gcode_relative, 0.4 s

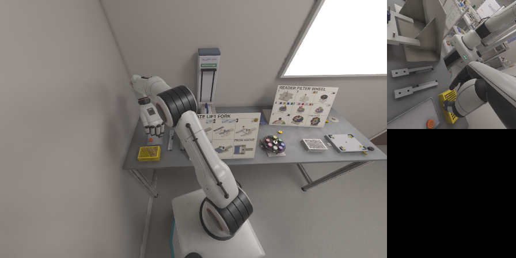R 571 192 141, -1 17 -99, -93 -36 -5, 20, tips 21 37 177, 21 96 178, 9 62 105, -14 57 93, -31 55 85. Base. Camera 16 134 766, 62 -20 -76, -31 -95 0

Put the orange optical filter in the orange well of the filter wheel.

G91 G1 X44.5 Y48.9 Z-47.7 A-1.1 B3.0 C-12.2 S19.3
